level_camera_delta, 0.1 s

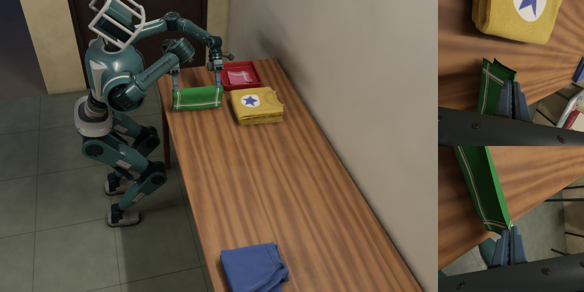R -146 1251 1617, 14 76 -64, 14 -65 -74, 2. L 59 1253 1664, 14 77 -62, 16 -64 -76, 2. Base. Camera 1384, 3 71 70, 100 -5 0

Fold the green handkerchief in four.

R500502500499500500498 L500502501499500500498
